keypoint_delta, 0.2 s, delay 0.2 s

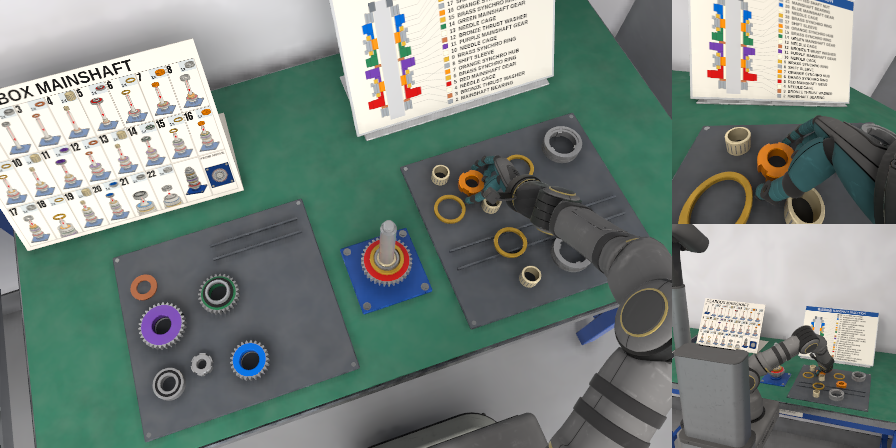R 210 971 524, -56 81 14, 25 0 97, 41, tips 13 3 105, 13 76 106, 5 36 62. Base. Camera 983, -5 91 42, 100 5 0

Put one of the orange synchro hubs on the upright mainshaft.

R500500501502499507498499492t500506500i500494500m500500500
